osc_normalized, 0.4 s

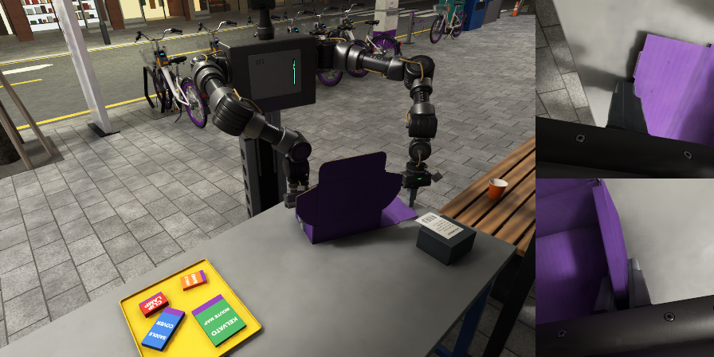R 550 -79 28, 44 -4 -90, -9 -100 0, 10. L 583 329 19, 11 -13 -99, -8 -99 12, 0. Base. Camera 1381 -477 747, -82 27 -50, 35 94 -7

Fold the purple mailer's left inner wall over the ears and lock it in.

[0.000, 0.000, 0.000, 0.000, 0.000, 0.000, 0.86, -0.002, -0.065, 0.118, -0.315, 0.026, -0.003, 0.99, 0.000, 0.000, 0.000]
